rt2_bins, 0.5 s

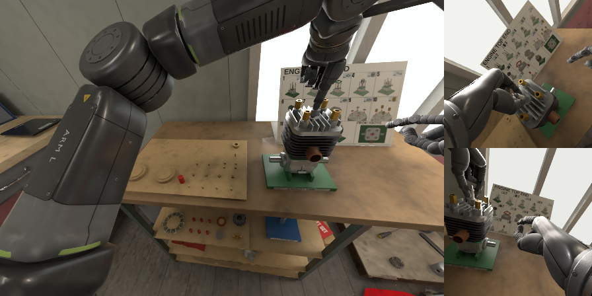R 528 -193 179, 29 49 -82, 92 9 38, 0, tips 33 78 94, 29 110 121, 5 40 64, -10 38 59, -22 37 55. L 568 -17 252, 0 0 -100, -99 10 0, 2, tips 16 -34 124, 16 -57 125, 7 -45 63, -10 -43 55, -22 -42 51. Base. Head 25 30. Camera 167 37 410, 68 37 -64, 41 -91 -8

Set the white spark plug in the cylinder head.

0 128 128 128 128 128 128 255 128 128 128 128 128 128 128 128 128 128 128 128 128 128 128 128 128 128 128 128 128 232 128 136 129 127 120 129 128 128 128 128 128 128 128 128 128 128 128 128 128 128
